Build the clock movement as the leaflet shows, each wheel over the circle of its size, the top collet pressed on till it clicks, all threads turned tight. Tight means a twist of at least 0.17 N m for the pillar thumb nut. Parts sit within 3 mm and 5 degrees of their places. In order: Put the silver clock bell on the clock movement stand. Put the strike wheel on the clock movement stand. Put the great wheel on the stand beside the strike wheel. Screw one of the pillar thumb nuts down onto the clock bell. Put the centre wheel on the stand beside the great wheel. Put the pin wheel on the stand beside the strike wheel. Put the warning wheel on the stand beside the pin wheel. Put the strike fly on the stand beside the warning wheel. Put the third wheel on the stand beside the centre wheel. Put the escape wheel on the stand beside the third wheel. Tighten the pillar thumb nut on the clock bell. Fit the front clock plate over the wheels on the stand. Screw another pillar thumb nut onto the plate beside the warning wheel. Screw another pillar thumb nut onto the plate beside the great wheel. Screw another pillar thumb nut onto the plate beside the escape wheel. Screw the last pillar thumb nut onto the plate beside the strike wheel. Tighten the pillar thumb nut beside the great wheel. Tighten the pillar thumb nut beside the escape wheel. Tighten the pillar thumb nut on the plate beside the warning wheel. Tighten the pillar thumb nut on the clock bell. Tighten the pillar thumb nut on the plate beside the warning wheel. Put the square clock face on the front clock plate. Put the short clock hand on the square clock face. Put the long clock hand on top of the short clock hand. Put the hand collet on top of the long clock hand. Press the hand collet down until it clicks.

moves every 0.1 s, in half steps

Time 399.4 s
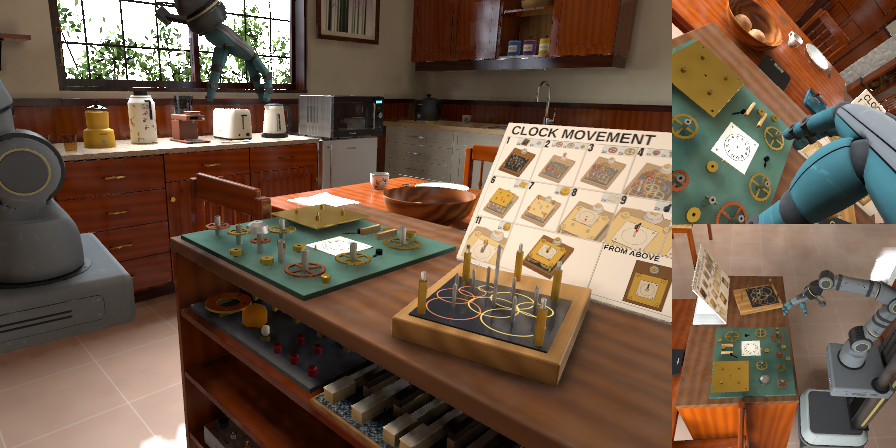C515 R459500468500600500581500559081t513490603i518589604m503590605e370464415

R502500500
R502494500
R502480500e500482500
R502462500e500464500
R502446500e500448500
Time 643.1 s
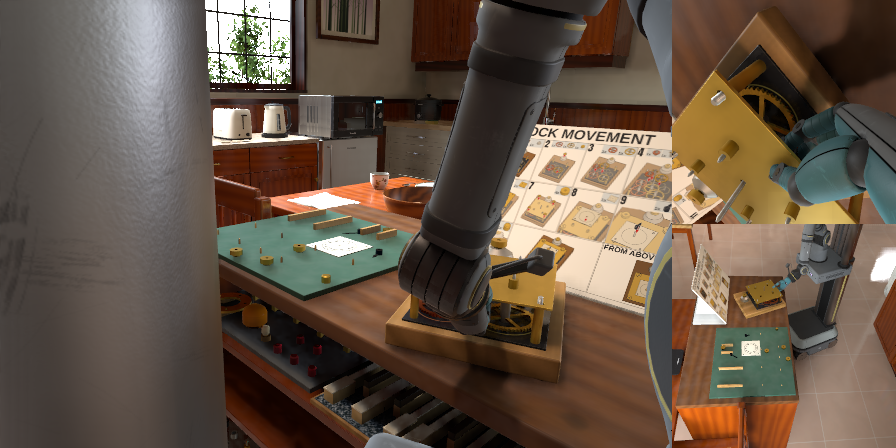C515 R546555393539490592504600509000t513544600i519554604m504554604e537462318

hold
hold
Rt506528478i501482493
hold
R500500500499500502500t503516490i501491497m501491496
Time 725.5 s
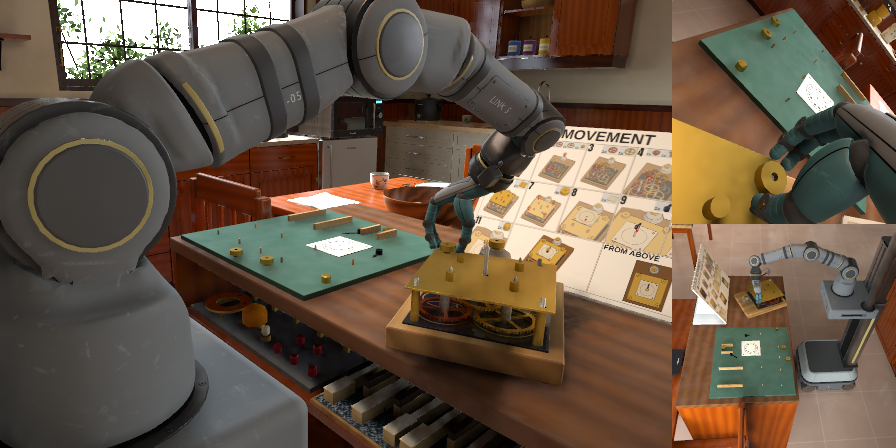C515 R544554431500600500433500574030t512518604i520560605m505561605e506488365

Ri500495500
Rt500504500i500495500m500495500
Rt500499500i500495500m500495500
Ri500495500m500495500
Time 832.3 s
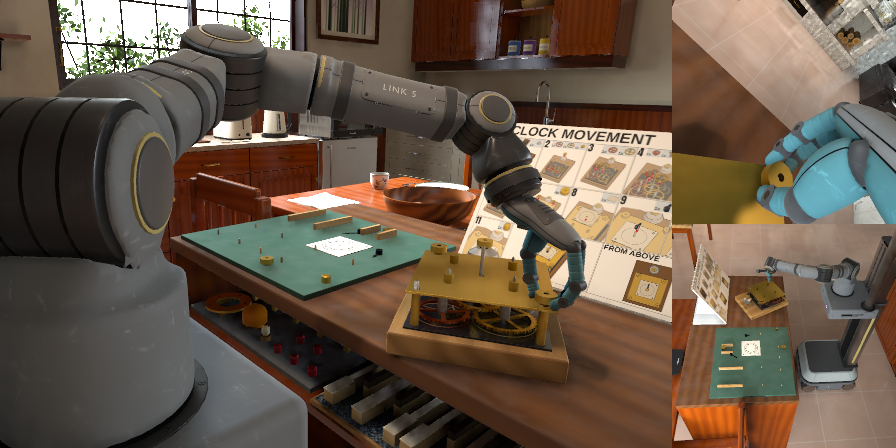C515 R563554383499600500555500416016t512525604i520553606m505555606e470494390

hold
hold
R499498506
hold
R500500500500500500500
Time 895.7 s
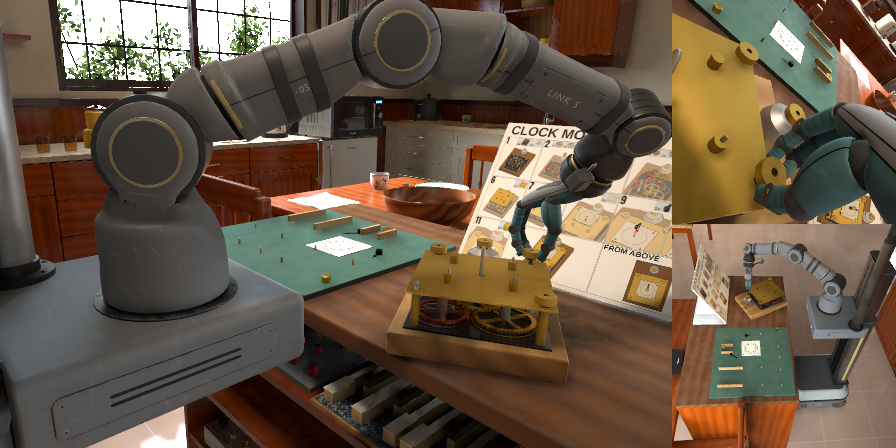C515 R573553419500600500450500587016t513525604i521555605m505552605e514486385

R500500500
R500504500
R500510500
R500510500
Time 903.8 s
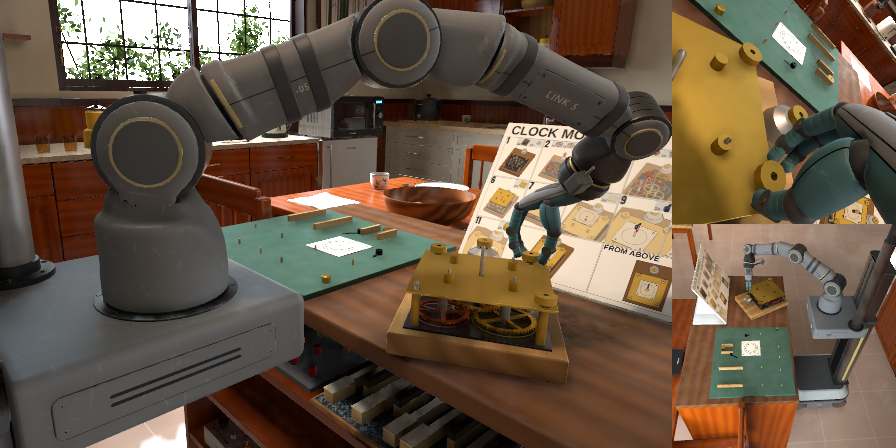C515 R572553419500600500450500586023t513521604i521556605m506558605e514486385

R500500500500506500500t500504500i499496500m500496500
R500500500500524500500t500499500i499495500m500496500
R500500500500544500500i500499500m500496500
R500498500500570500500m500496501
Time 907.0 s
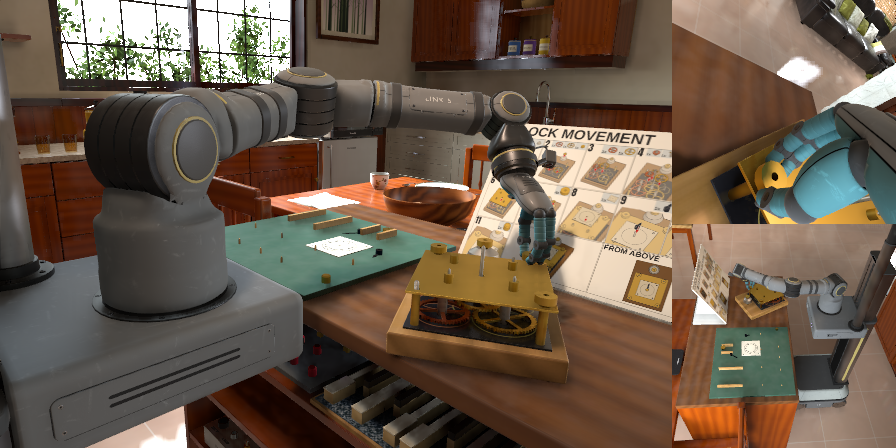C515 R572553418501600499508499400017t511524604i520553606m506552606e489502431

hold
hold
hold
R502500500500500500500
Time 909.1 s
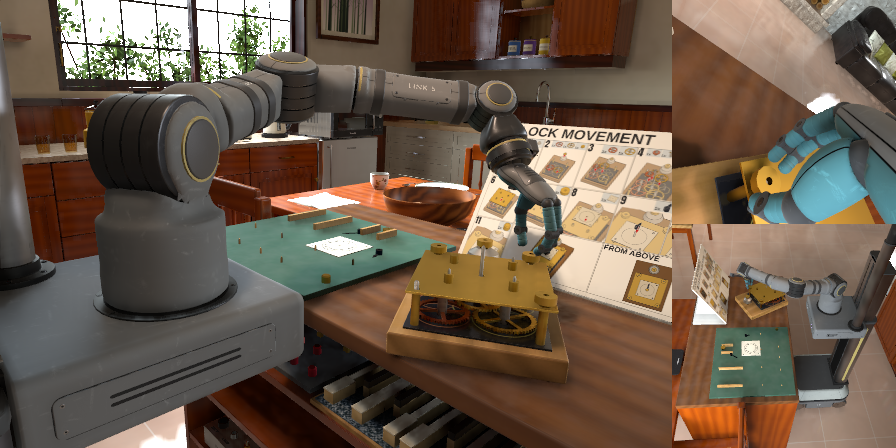C515 R572550420501600501542500409030t514517605i520560605m506560605e481496434

R498498498498368500500i500501500m499502500
R499500496498364500500
R497504494498364500500m500499500
R497506496500366500500m500499500
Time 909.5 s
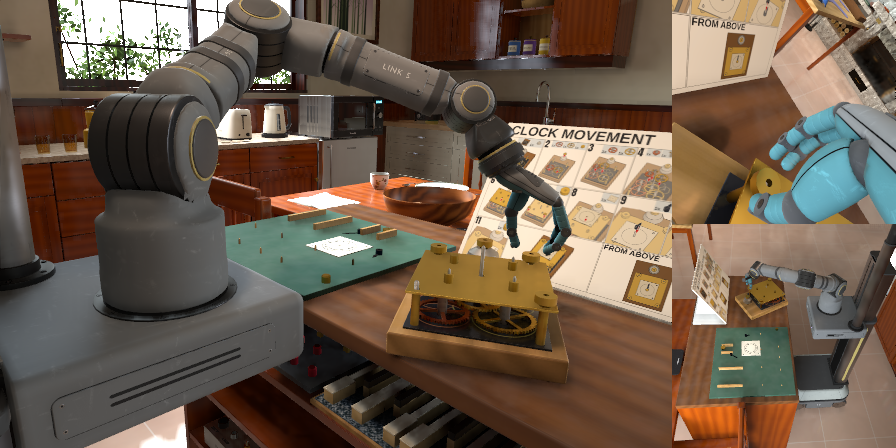C515 R572550419499600501591501460032t513517605i520561605m505562605e473477428

R498502498500374498500
R502492500501382494500e569400316
R506484503501388492500e565440333
R506482503501390492500e559472363
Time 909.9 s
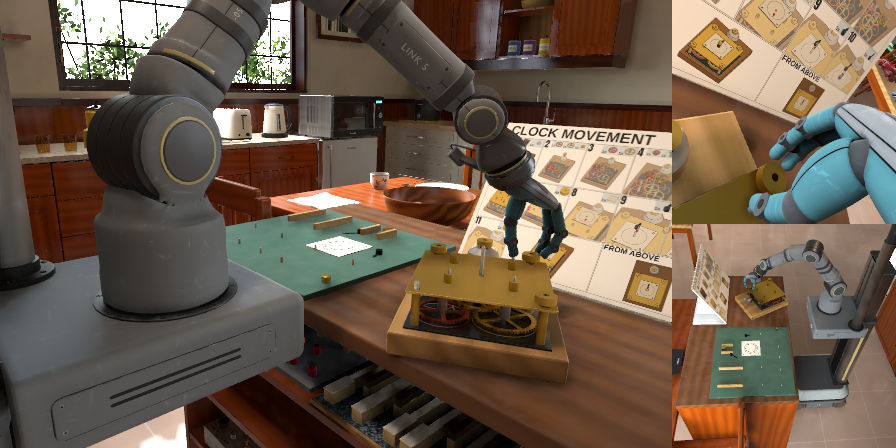C515 R571552419498600501598502517031t513517605i520561605m505561605e484459402

R506486501503388496500e557498395
R508490499504380497500
R506494499504372499500
R506496499504366501500
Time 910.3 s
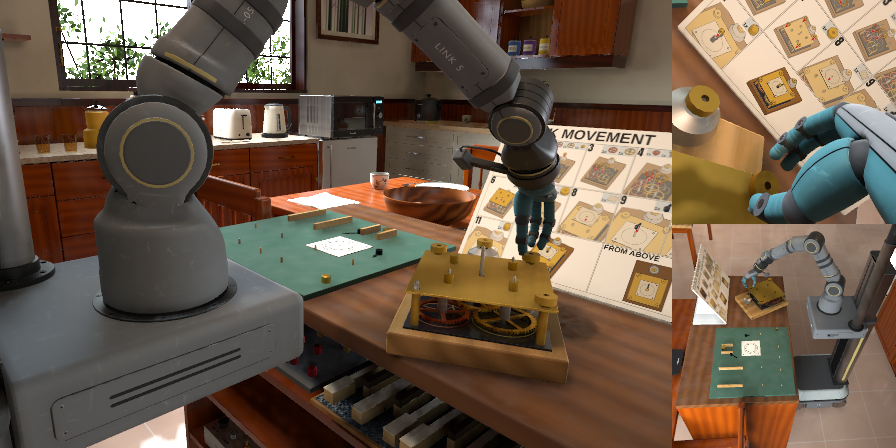C515 R572550420500600500564500577031t513517605i520561605m505561605e493460387

R504498499502362500500
R503500496502362502500
R501504496502368502500
R501508494502382502500
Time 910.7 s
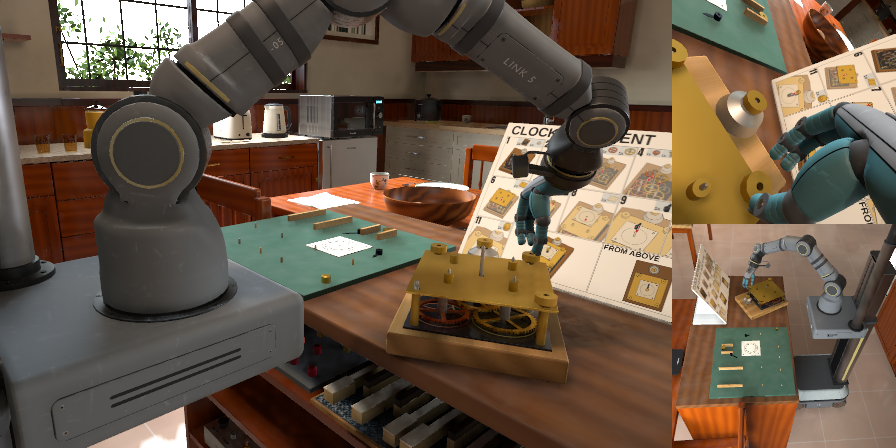C515 R572550420500600501494499600031t513517605i520561605m505561605e506472384

R501514496500406502500
R498522498500436500500
R498524498500462500500
hold
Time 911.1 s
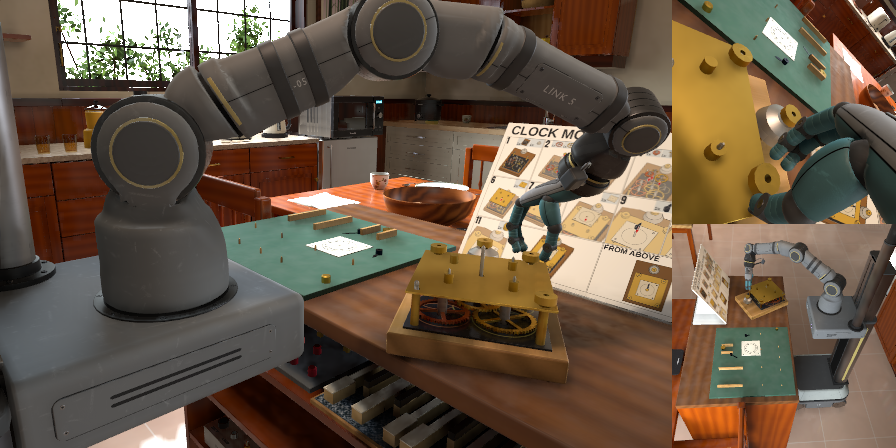C515 R572552419499600501453499588031t513517605i520561605m505561605e513484385

R500508500
hold
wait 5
R500500502
hold
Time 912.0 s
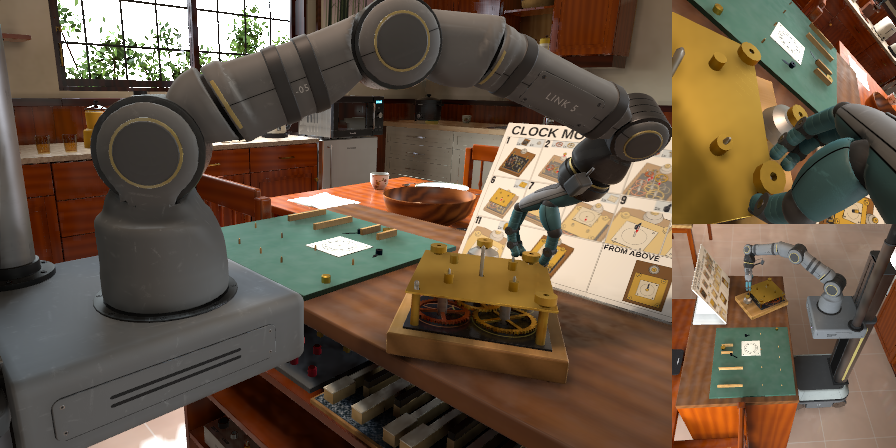C515 R572554419499600501450499587031t513517605i520561605m505561605e514486386

hold
Rt499505500i500496500m500496500
R500498500i500495500m500495500
R500498500500502500500t500505500i500495500m500495500
R500498500500506500500t500500499i500495500m500495500
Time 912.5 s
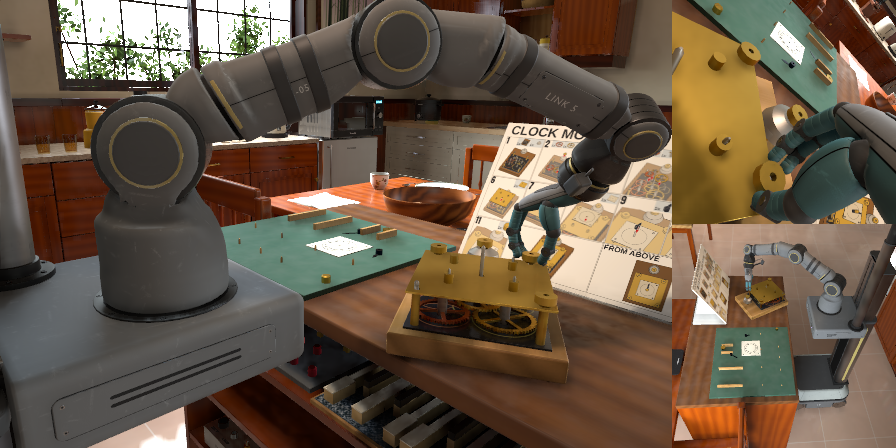C515 R572554419499600501450499587024t513520605i520557605m505557605e514486386

R500498500500524500500t500499500i500495500m500495500
R500500500500544500500i500495500m500495500
R500500500500570500500i500495500m500495500
R500500500500588500500i500500499m500495500e452420496
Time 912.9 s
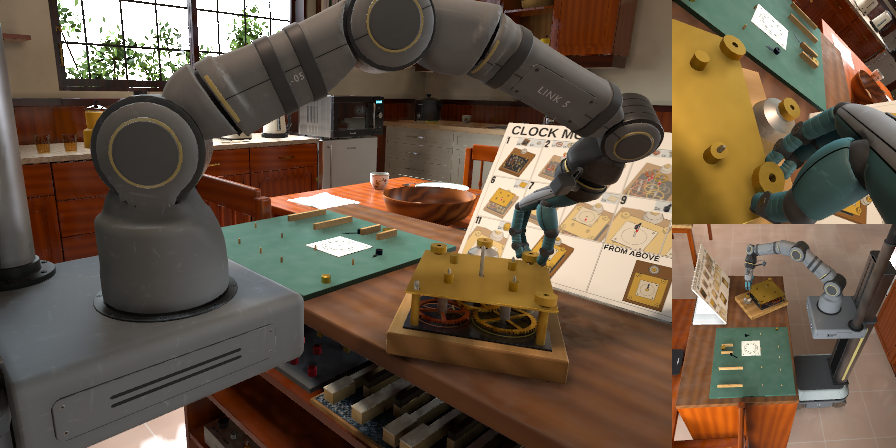C515 R572554420499600501468499595021t512519605i520552606m505551605e511480384

R500498498500600500500i500501500m500495500
R498498498500604500500m500495500
R498498498500606500500t501506499i500499500m500499499
R498500498500606500500t502513497i499495498m500496497
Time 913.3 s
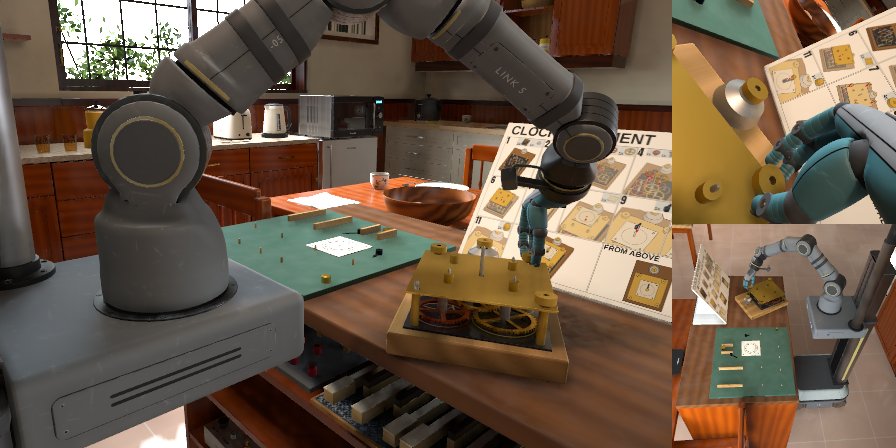C515 R572554420500600501522499598020t511518605i520553606m505549606e502468384

R498500500500606500500t503519495i499492497m499493495
R496498501500606500500t504519495i499492498m499491496
R496498501500606500500i499493498
R496500501500606502500m500491496
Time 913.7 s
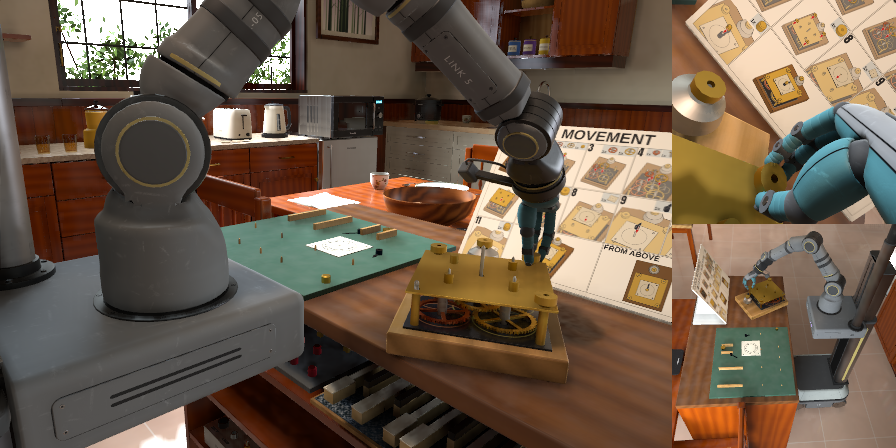C515 R572554419501600501572499569016t511521604i520551605m505550606e494460387

R496502503500604502500
R495502505500604502500m500490495
R495502505498604500500
R497500506498606498500e414578686
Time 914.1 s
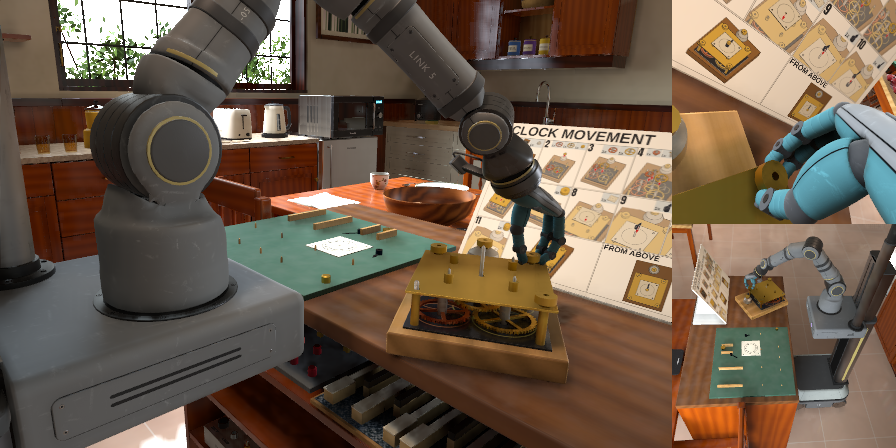C515 R572554418499600501597500526016t511523604i520552605m505550605e485460403

R497496508496606497500t504514496i498491497m500491496
R499494510497606496500t502516496
R498494512496606497500
R500496512496604497500
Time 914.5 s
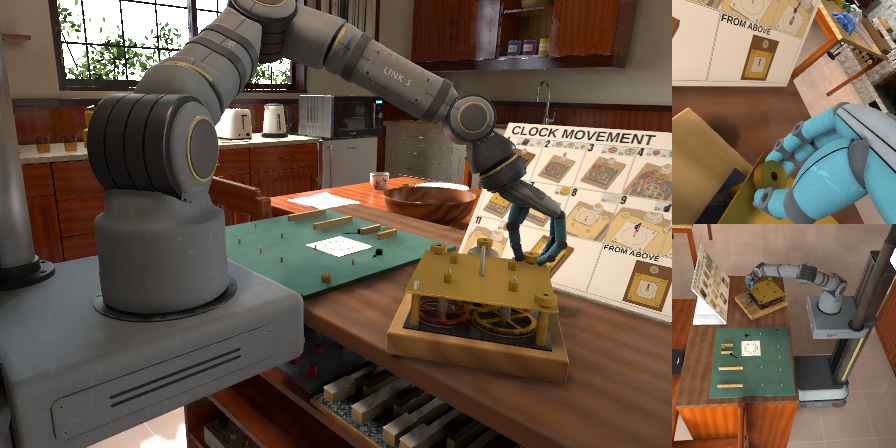C515 R572554418500600501595501469016t512522604i519552605m506550605e474478429

R500496512496606497500i499492497
R500498512496606499500
R501498510498606500500
R501498510498604500500t506516495i499493498m499489495
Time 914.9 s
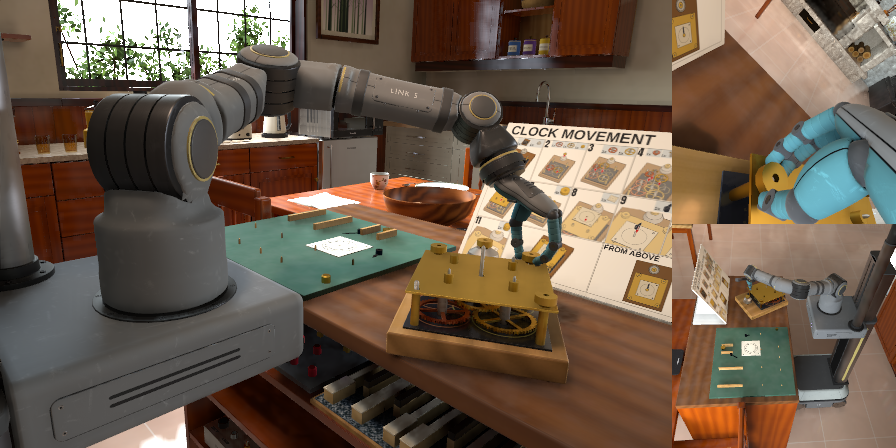C515 R572554418501600500562500422017t509523604i519552605m506552606e477496436

R501498508498594500500
R501498508498580502500
R501498508498554502500t508515496i499491498
hold
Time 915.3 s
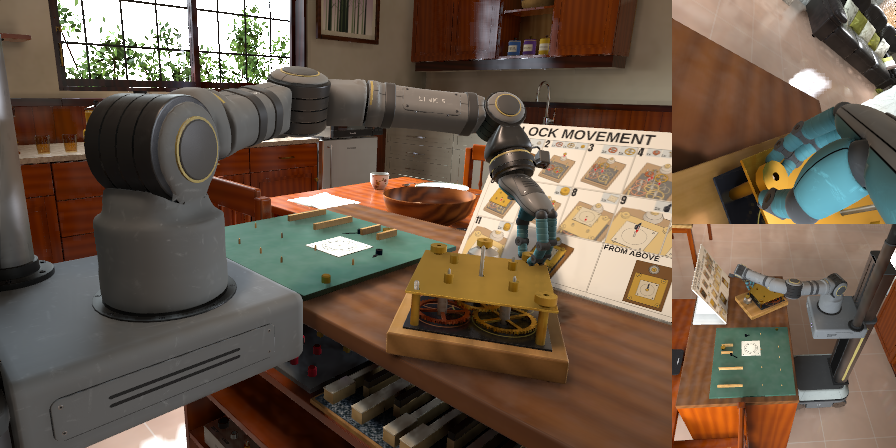C515 R572554419501600499514499401017t510524604i520553606m506553606e488502432

hold
Ri499490496m499487494
hold
hold
R502500500500500500500
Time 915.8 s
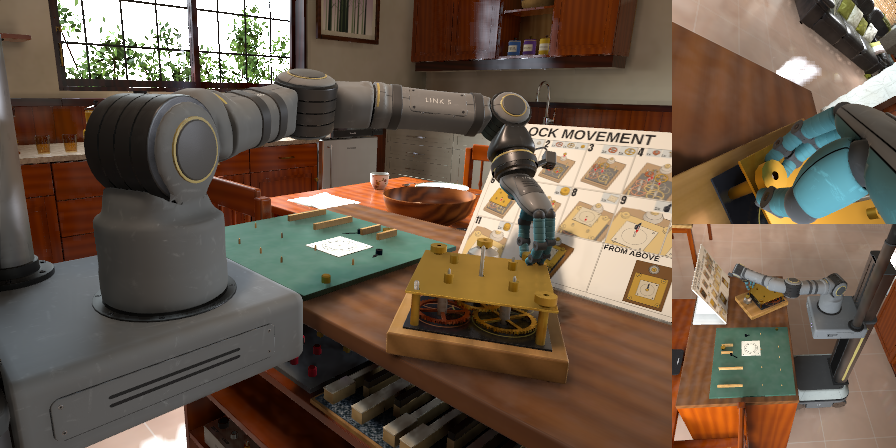C515 R572554419501600499508499400016t511524604i521553605m506552606e489503431

hold
hold
hold
R502500500500500500500
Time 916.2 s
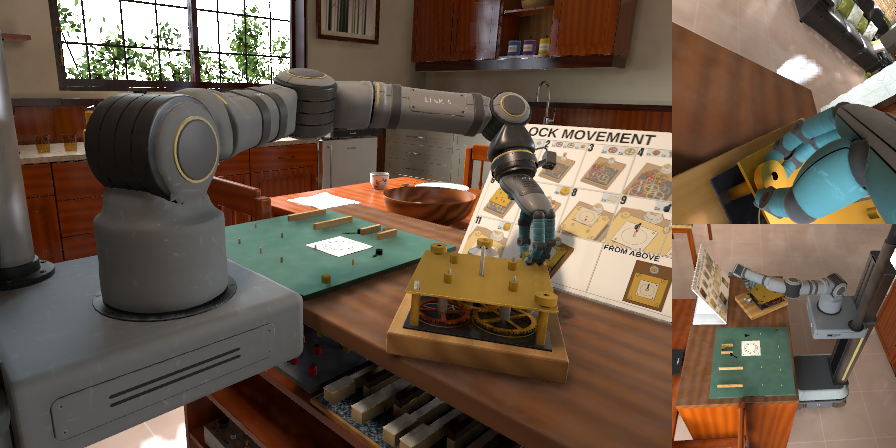C515 R571554418501600499508499400016t512523604i521552605m506551606e489502431

hold
R502500500
hold
hold
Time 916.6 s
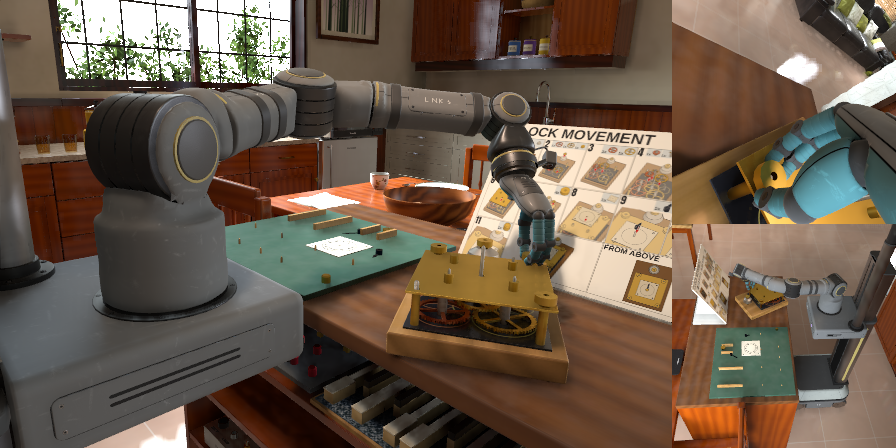C515 R571554418501600500507500400016t512523605i521552605m505550605e489502431

R505498507498496502500t502508498i499496499m500495498
R505496511498494502500t499500500i500501500m500500501
R505488511498490502500t500499500m500501500
R505480509498484502500t500498500i500501500m500501499
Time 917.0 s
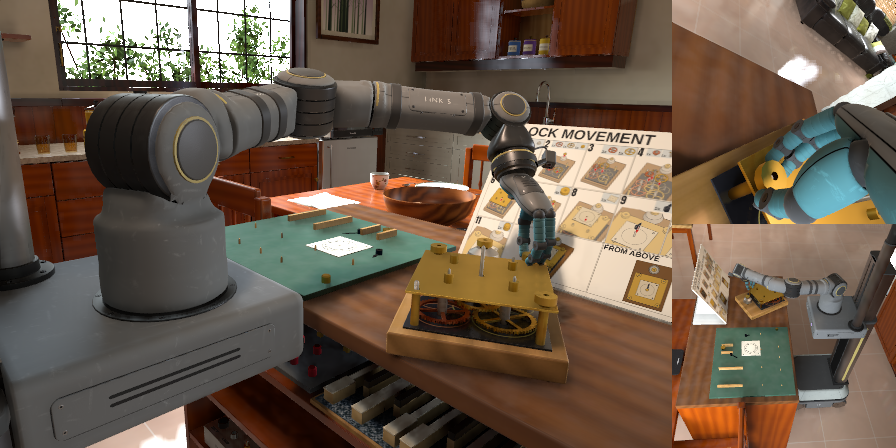C515 R572554418501600499508499400019t512522605i521554605m506553607e489502431

R503476506498462500500t501497500i500501500m500500499
R501478504500436500500t500497500i500502500m500500499
R499484504500406500500t500495500i500506500m500506499
R498492502498384502500t500497500i499505500m500507498
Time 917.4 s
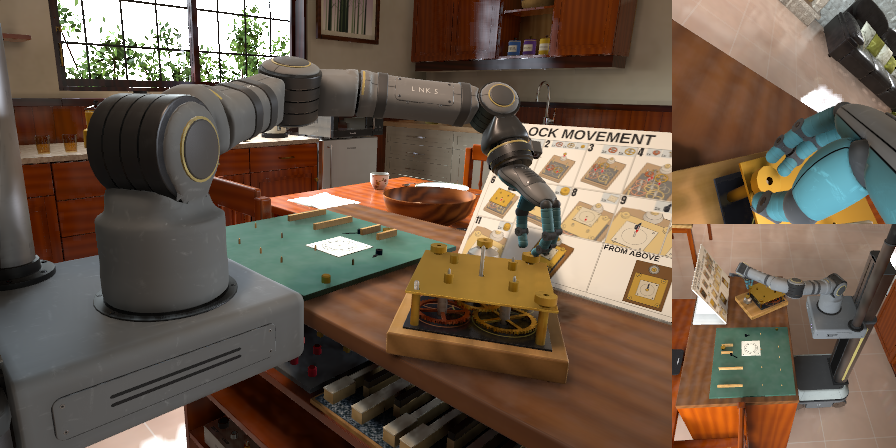C515 R572550420501600500536500407025t512519605i521557606m506556606e482497434

R498498498498370500500i499504500m500506499e424410498
R498500498498366500500m500502500
R499504496498364500500
R499504494498366500500
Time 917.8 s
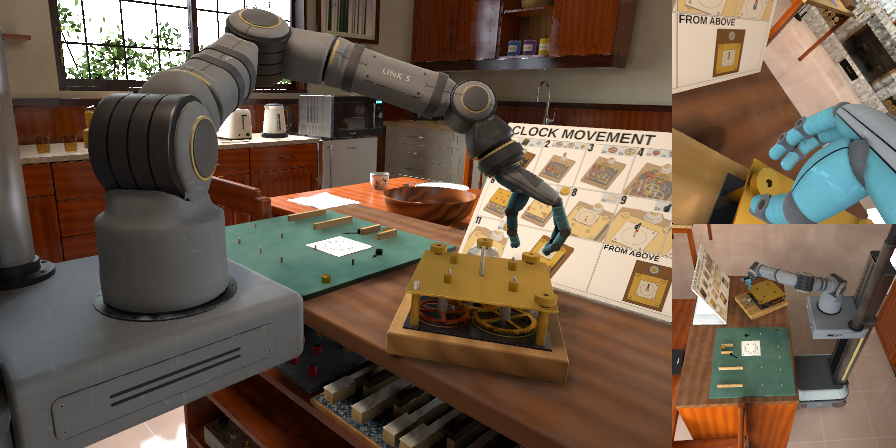C515 R572550420500600501588501453032t512517605i520561606m506562605e473481431

R501504496498372498500
R502496500499378496500e572380310
R504488503501384494500e571420320
R506482503501388494500e563456345
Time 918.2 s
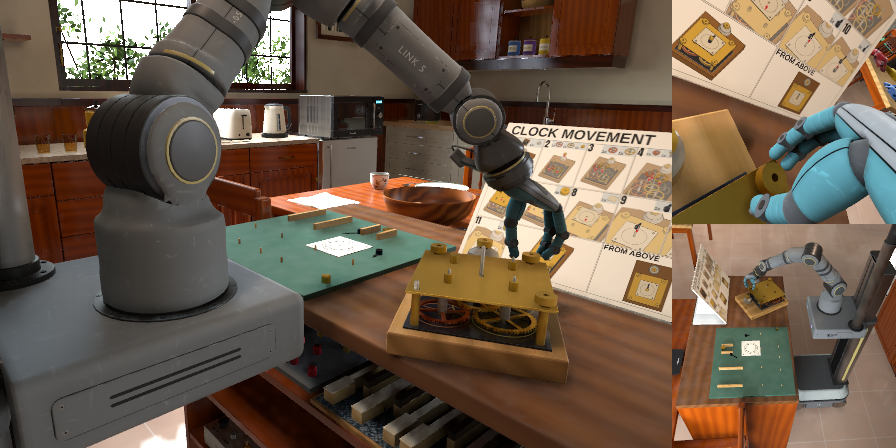C515 R571552419499600500598501519032t512517605i520561606m506562605e483460405

R506482501503388494500e559486375
R506488501503380494500
R506492501504372497500
R506496501504364499500
